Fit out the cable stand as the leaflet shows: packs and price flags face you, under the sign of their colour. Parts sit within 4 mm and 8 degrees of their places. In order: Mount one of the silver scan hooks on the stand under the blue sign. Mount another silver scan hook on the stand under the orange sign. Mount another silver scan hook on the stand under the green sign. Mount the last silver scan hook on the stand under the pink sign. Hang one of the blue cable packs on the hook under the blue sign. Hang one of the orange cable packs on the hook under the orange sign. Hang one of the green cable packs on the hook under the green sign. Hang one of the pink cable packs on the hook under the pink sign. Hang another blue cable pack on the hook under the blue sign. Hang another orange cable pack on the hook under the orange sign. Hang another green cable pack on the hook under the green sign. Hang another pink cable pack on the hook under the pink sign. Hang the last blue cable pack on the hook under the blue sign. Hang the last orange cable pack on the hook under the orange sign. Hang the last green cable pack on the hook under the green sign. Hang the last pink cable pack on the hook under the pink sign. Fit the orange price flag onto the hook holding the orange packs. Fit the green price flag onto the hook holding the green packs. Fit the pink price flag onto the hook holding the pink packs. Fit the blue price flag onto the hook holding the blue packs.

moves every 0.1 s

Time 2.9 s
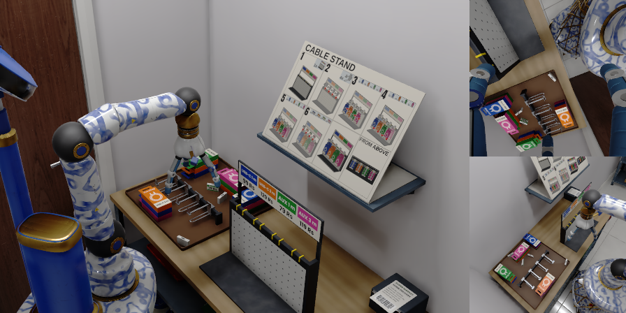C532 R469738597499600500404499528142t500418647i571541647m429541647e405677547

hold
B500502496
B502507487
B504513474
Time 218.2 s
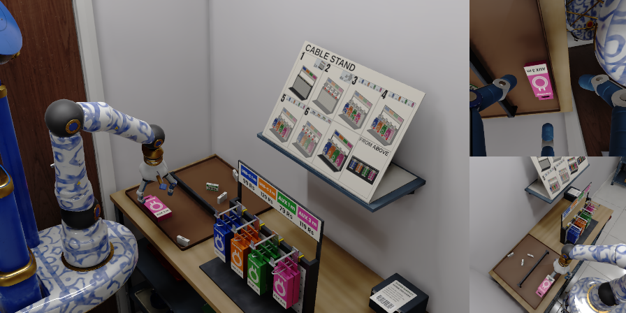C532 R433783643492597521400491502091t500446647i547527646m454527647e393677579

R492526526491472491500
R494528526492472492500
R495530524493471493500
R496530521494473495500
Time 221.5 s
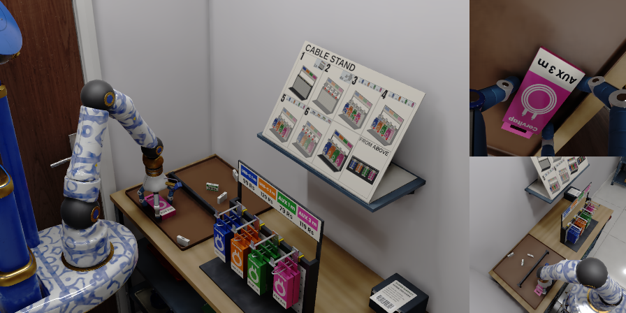C532 R432815661500600500420500439080t500452647i541524646m458525647e403685623

Rm504497500
Rt500502500i497498500
Rt500507499i491494499m508495499
Rt500512498i486491498m513492498
Rm513492497
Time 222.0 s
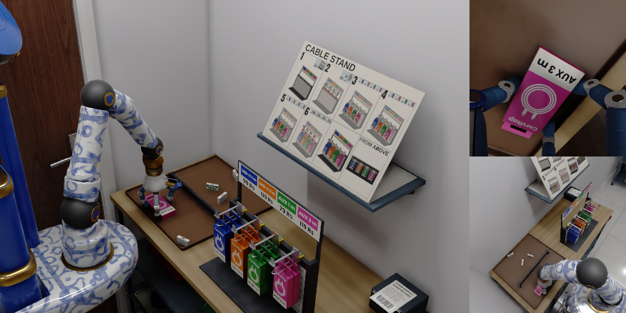C532 R432815661500600500420500439069t500453647i534522646m466523646e403685623

R500492500t500516497i489490497m511490497
R500479500t500517497i494490498m506490498e496492482
R500472499t500515497i497490498m502490499e494490477
R501472499i498489498m500490499e492490479
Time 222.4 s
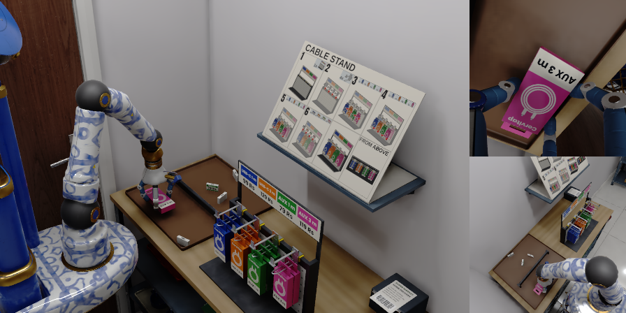C532 R432806661500600500420500439064t500454647i529521645m470521645e402683617

R500480500i499488498m500489499
R500491500
Ri500488499m500490499
hold
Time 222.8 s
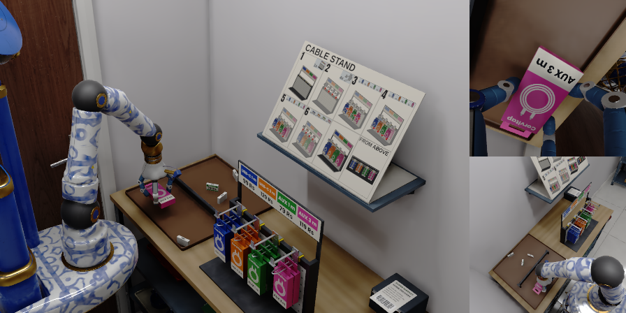C532 R432802661500600500420500439064t500452647i530520645m470520645e400681614

Ri501488499m498490499
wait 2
R501500500
R501500501
hold
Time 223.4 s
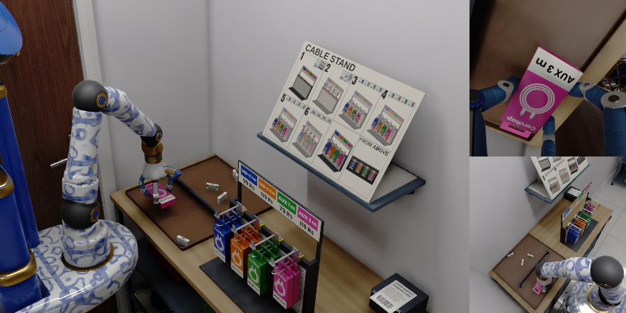C532 R432802661500600500420500439064t500452647i530520646m469520645e400681614

R500500500
hold
R502497498501501499500
R508485490503504496500
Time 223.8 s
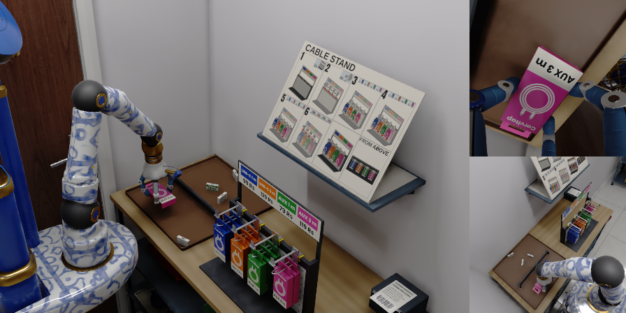C532 R433801661501600501420501441064t500452647i530520646m469520645e400681613

R515472480506508492500
R522464472509511490500
R526461469509513489500
R529461467509514488500
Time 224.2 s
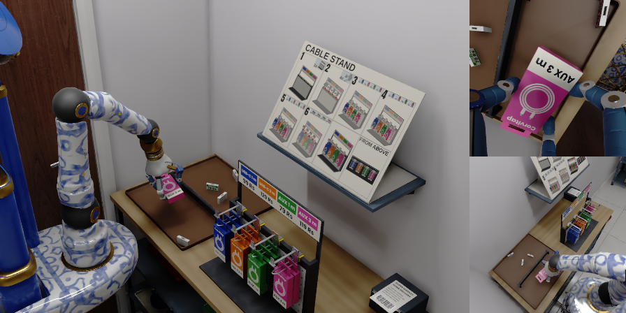C532 R444785649517598513412521456064t500452647i530520646m469520645e393676592

R530462466508514487500
R530463465507515486500
R530465465507516486500
R530465464506516485500
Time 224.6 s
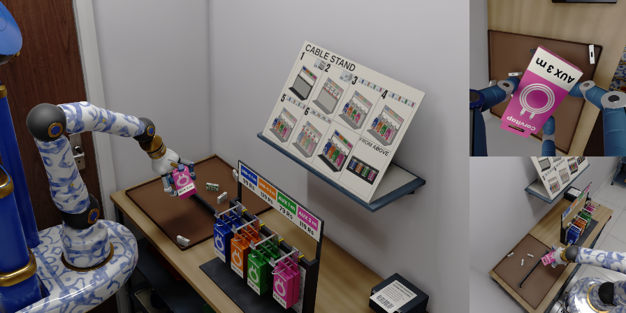C532 R457770634540590518412543481064t500452647i530520646m469520645e382678572

R530466463505517485500
R529467462505517484500
R529468461505518484500
R529470459505518484500
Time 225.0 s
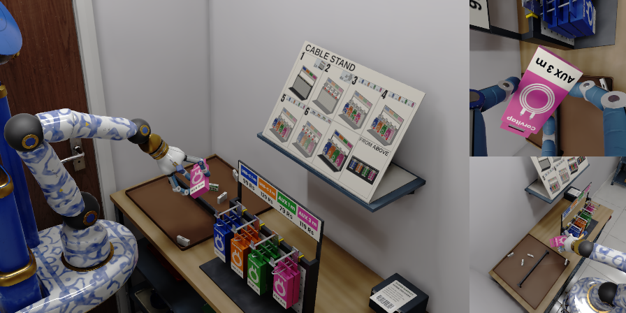C532 R471755617562577512422562507064t500452647i530520646m469520645e369681565

R529472458504518484500
R528474456505518484500
R527477454505518485500
R526481452506517486500e489498531
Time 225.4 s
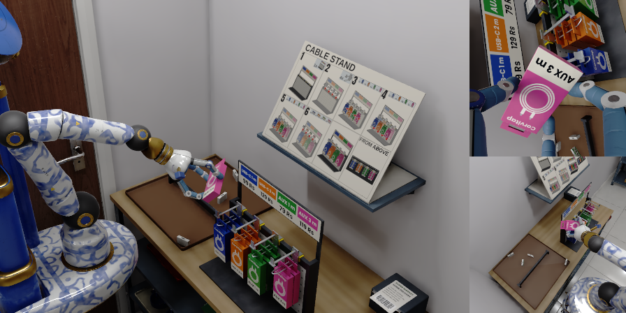C532 R484745598579561500442575531064t500452647i530520646m469520645e361682571

R524485451507515487500e495496534
R523490450509513488500e504494536
R522495448510511489500
R520502447512508490500e527491541
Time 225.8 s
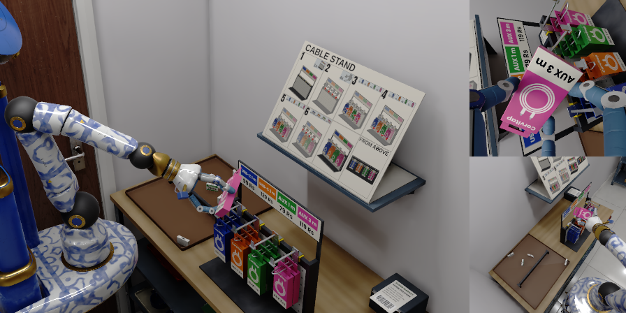C532 R494742576587548493461577551064t500452647i530520646m469520645e363680586

R517506445514506490500
R515510442517505489500
R514518443518503489500
R512525446520499489500
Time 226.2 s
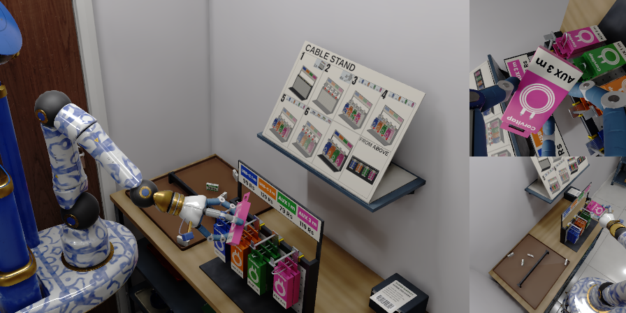C532 R501747552593536500476565572064t500452647i530520646m469520645e383676588

R510531450522496490500
R510539456524493493500
R512545463525489495500e580531443
R514549472526486496500i492493498m507494498
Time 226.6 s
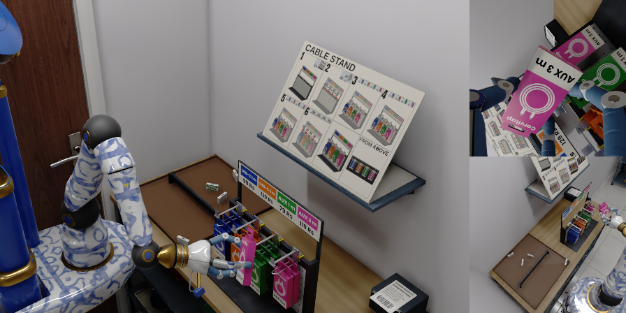C532 R506764535595523523470537588064t500452647i530520646m470520645e417684568

R515551480526484497500
R519552490525482497500
R523550497523481497500
R523541502519484497500i497491498m504490498
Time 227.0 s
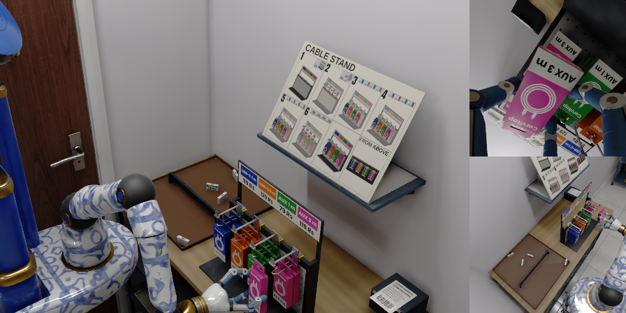C532 R515785532585505553447507584062t500453646i527521645m472522645e440711543

R520530505514488497500t500514498i499492498m502490498
R512515505507493498500i499492499m502490499
R504505502i500492499m501491499
R500499501i499492499m502490499
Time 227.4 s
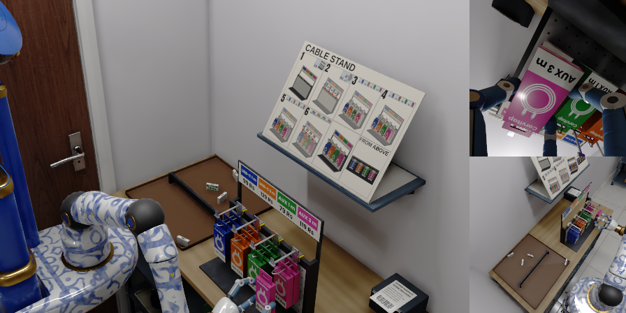C532 R518791533580497561439500580062t500453646i527521645m471521645e445726536

hold
hold
hold
R504499503502501500500
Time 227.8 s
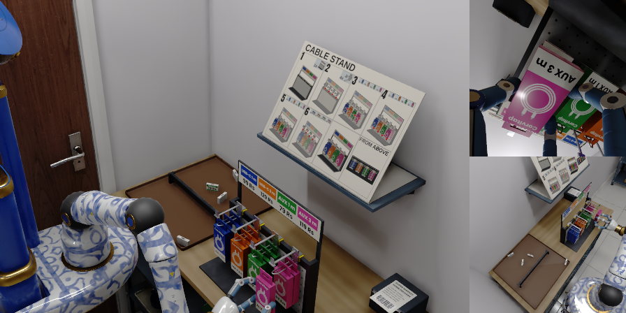C532 R519790533580497560440500580062t500453646i527521645m471521645e445725536

R508500507503501500500
R509500507i500492499m501490498
R508500506
R508499506
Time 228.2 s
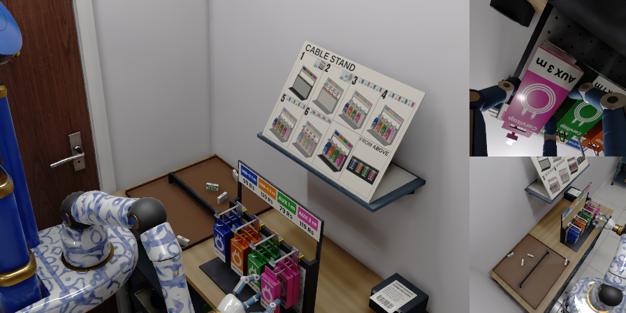C532 R522791536580496560440498580062t500453646i527520645m471521645e447726538

R508500506
R509502507t500516498i499491499m502489499
R509504507
R506503505m502488499
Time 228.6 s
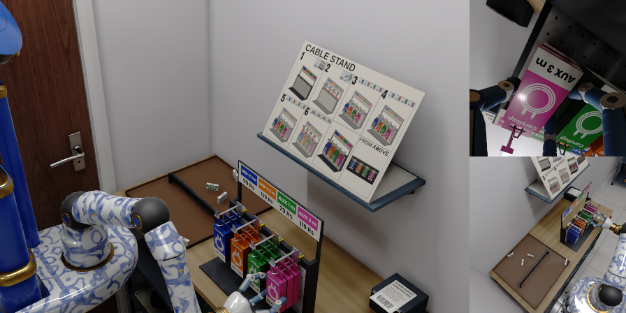C532 R526792539580496560440498580062t500453647i527520645m471521645e448727539

Ri500491499
Ri501491499m501489498
hold
hold
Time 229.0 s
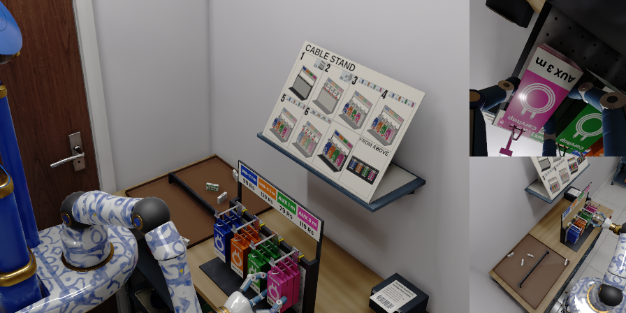C532 R526792539580496559440498580062t500452647i527520645m471520645e448727539

hold
hold
R499499499
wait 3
Rt500508499i500496500m501496500
Rt500501500i499500500m501500500
Rt500499500i501500500m499500500
Rt500498500i502500500m498500500
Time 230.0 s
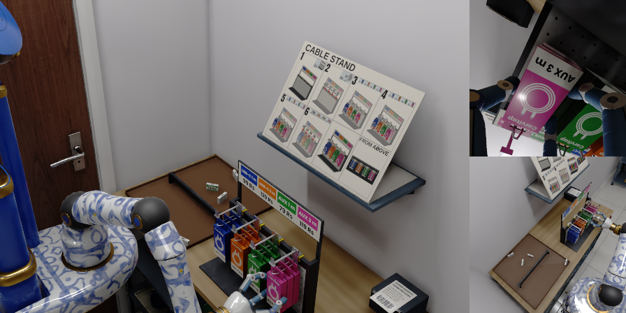C532 R526791539580496559440498580064t500450647i527521645m471522645e448727539

Rt500498500i503501500m497500500
Rt500498500i503501500m496501500
R500500500t500494500i512505501m487505501
Ri513505501m487504501
Rt500497500i512504501
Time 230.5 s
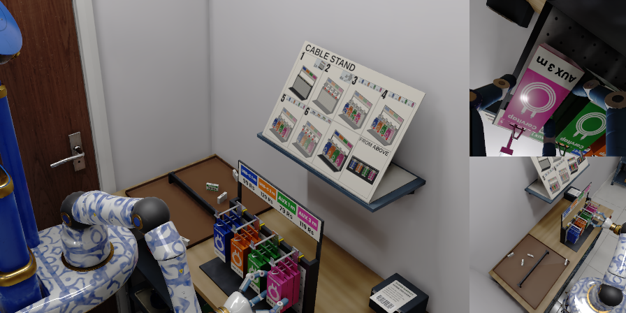C532 R526792539580496559440498580081t500444647i537524646m461525646e448727539

Rt500502499i507501500
R493500495t500504500m498500500
R481500486t500501500i500499500m500499500
R475501485501503505500t500505500i494496500m505496500
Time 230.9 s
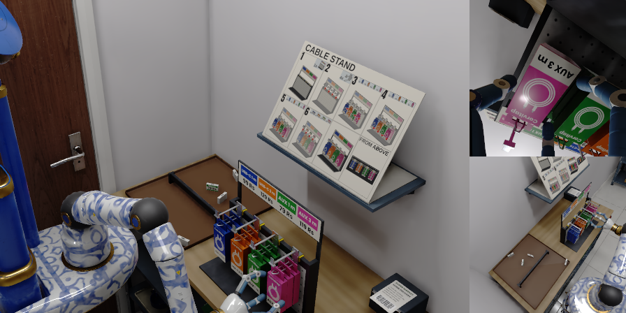C532 R522792536580496559441498580087t500447647i543525646m457526646e447726538

R476502491501509513500t500510500i490494500m510494500
R479502498501514519500t500512500i490494500m510494500
R481503503502518522500t500512500i490494500m510494500
R482505506502520524500t500512500i490494500m510494500
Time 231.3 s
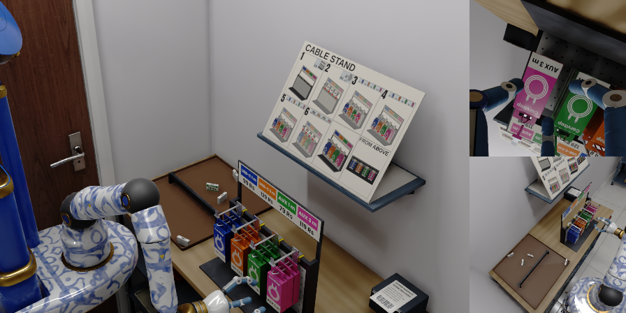C532 R513794534589517542460483590064t500458647i533519647m466520646e442712544

R482506508502521524500t500512500i490494500m510494500
R482506511503521523500t500512500i491495500m509495500
R483507514503522523500t500505500i496498500m504498500
R483508517504523523500t500505500i497498500m504498500
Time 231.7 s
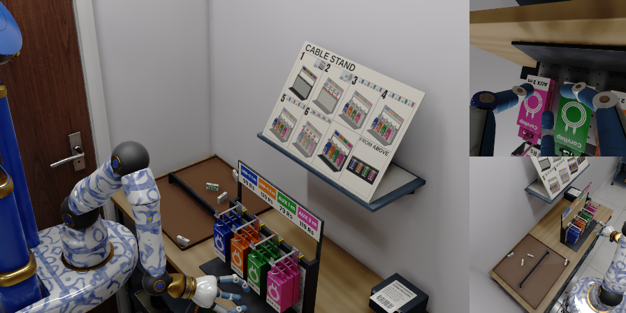C532 R505798538587547515499471596039t500471647i523513647m476514647e434695561

R482508520504524522500t500503499i497498499m503498499
R481508523504524521500t500506498i492495497m507496497
R479508527505524521500t500501500i499499500m501499500
R478507530507524520500t500504499i496498499m505497499
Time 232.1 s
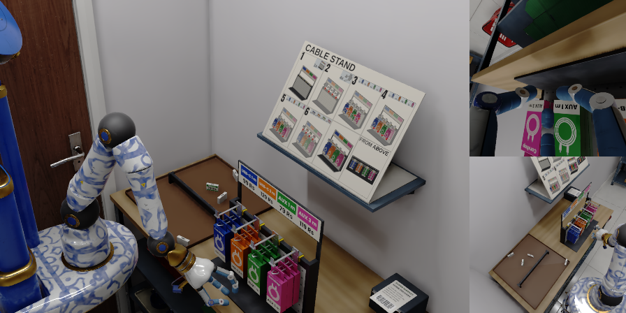C532 R495802547569572491542471586029t500476645i518510645m481511645e424685577

R476505534509525519500t500499501i503502502m497502502
R475505540510525519500
R474504546512524517500i503502501
R474502551512524515500
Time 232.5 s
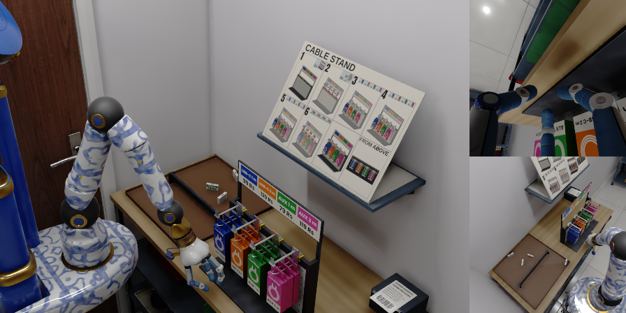C532 R482805563541589482576476560033t500475646i521512647m479512647e415680589

R475500554512524514500
R479498557511524512500
R483496558510523510500
R488494560509521508500
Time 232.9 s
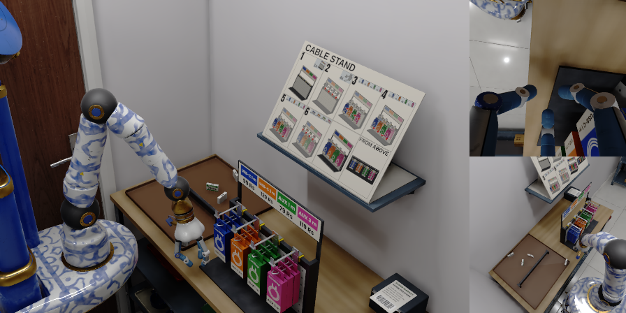C532 R471805586519597486596485525034t500475646i521512646m478513647e409679598

R493492561508520506500
R498491562506519506500
R503490562505519505500
R507491562504518504500
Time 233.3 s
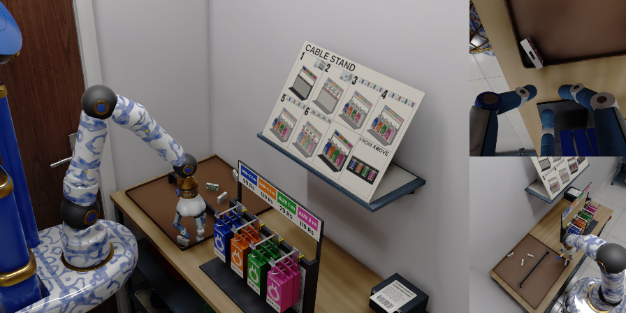C532 R469801612507599490600492494034t500475646i521513646m478513647e409681606

R510492562503516504500
R515493562502516504500
R518495561501516503500
R520498561500515502500
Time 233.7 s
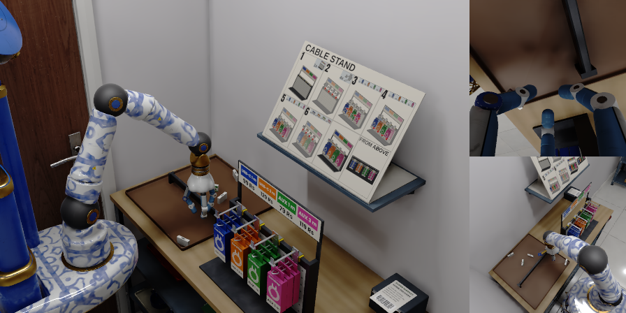C532 R474799638499600491595498470034t500475646i521513646m478513647e414687620

R522501561499514502500
R524506560498513502500
R526511558497513502500
R525515552496512502500
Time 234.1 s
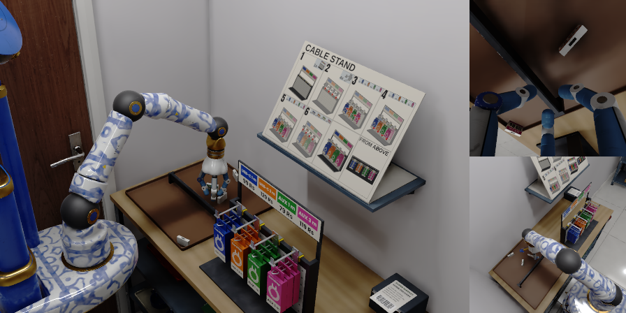C532 R483801664492599487587500450034t500475646i521513646m478513647e424702637

R521517543496510502500
R514514529498506502500
R507507513
hold
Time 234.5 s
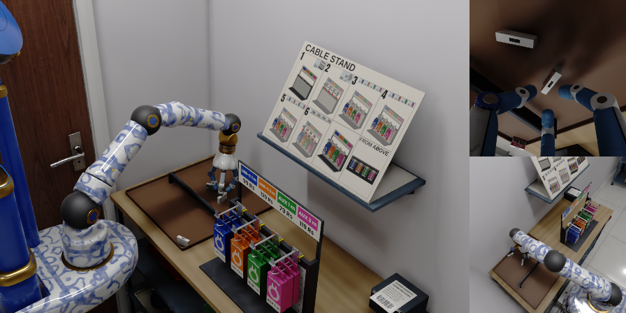C532 R489806676487598483581501442034t500475646i521513646m478513647e432717646

R501500501501500499500
hold
hold
hold
hold
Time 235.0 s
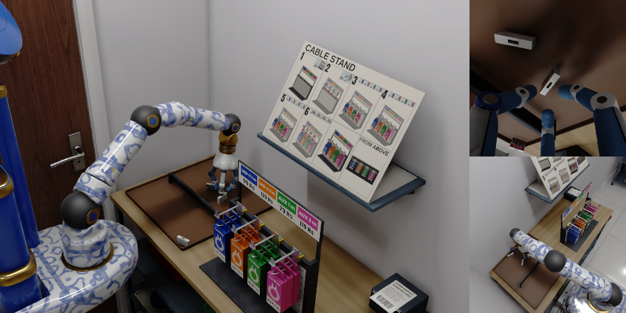C532 R490806676488598484581501442034t500475646i521513646m478513647e432717645

R501500501
hold
R501499500
hold
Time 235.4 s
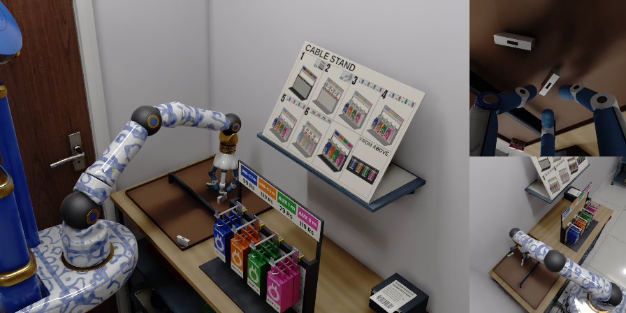C532 R490806676488598484581501442034t500475646i521513646m478513647e433717645

hold
R501510501
R502519502
R502521502
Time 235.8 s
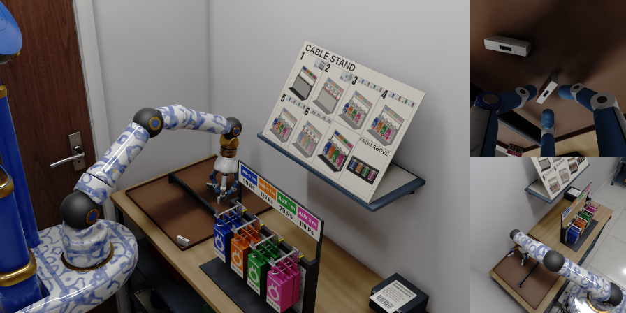C532 R491811677488598483581501442034t500475646i521513646m478513647e434720646

R501517500
R500509500
R500503500
hold
Rt500502500i498499500m503498500
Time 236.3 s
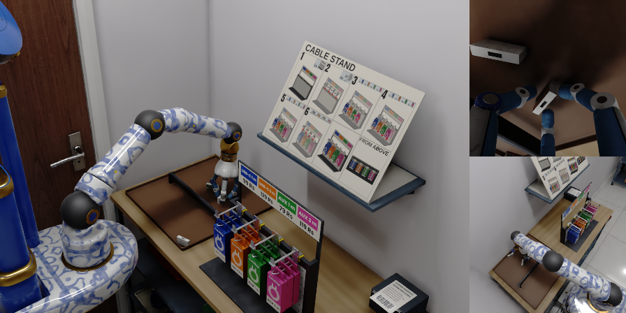C532 R491815677488598484581501442034t500475646i521513646m478513647e435722647

Rt500508500i493496500m507495500
Rt500502500i498499499m502499499
Rt500504498i494496497m506496497
Rt500503500i497498500m503498500
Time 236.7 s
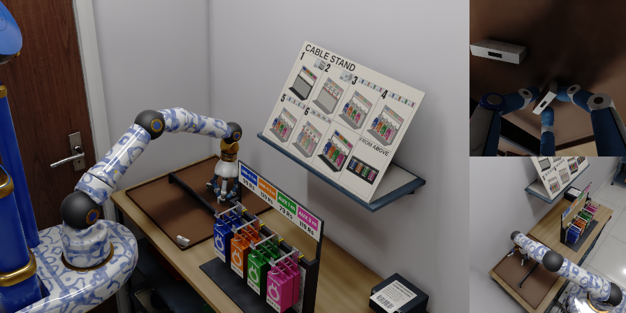C532 R491815677488598484581500442023t500480646i516509645m484509645e435722647

hold
Rm502499501
Rt500504500i497498500m503499500
Rt500503499i496498498m504498498
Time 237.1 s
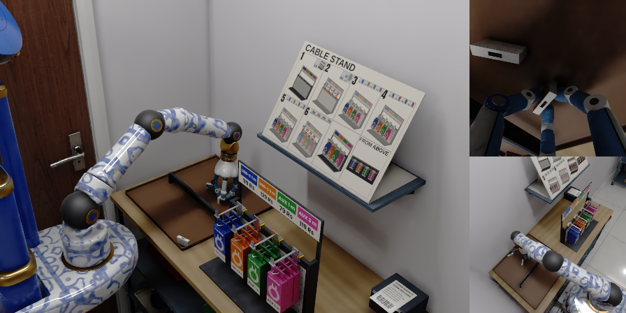C532 R491815677488598484581500442016t500484647i514508646m486508646e435722647

Rt500506497i492495496m508495496
R500498500t500508496i490494494m510493494
R500488500i493495496m508494496
R500478499t500508497i496495498m504495498
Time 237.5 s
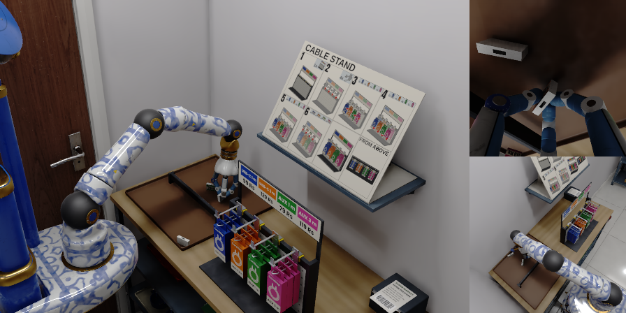C532 R491811677488598484581500442007t500485646i507506643m493506644e434721647

R499474499t500509496i499496499m501495499
R500476500i500495499
R500486500
hold
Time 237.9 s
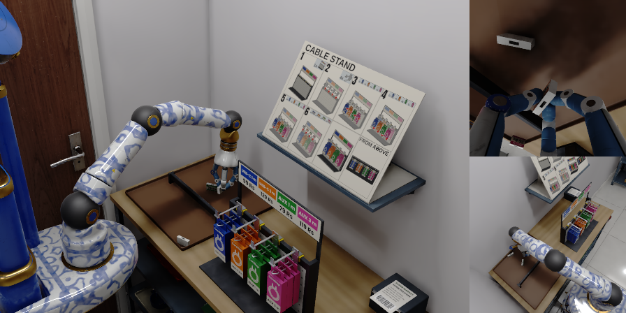C532 R491803677488598484581501442007t500485646i508506644m493506644e433717645

Rt500507497i496496497m505495497
hold
hold
hold
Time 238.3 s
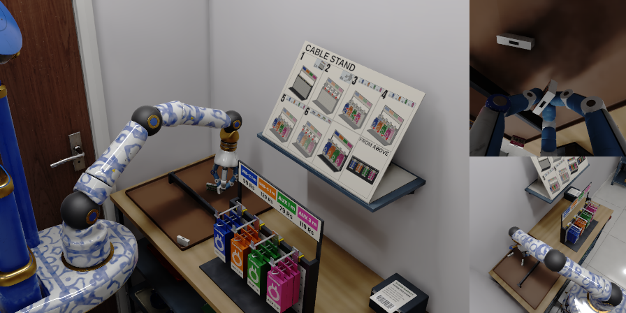C532 R491804677488598484581501442007t500484646i508506643m493506644e433717645

R498485489501496500500
R495470477502492500500
R493461467504489501500
R493459461504486502500
